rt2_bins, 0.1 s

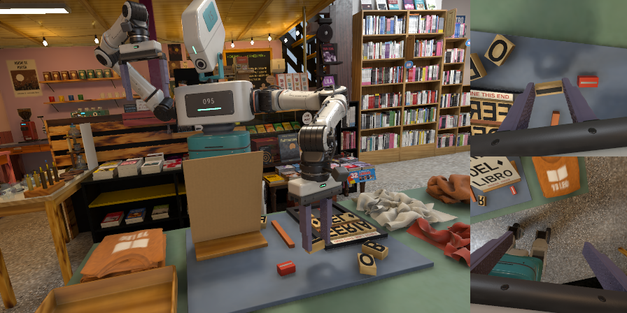R 338 -157 483, 0 0 -100, 0 -100 0, 128. L 549 365 77, 1 0 -100, 61 -79 0, 50. Base. Camera 1127 298 423, -96 -20 -20, -19 98 -8

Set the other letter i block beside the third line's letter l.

0 128 128 128 128 128 128 0 110 130 129 129 128 155 166 128 128 128
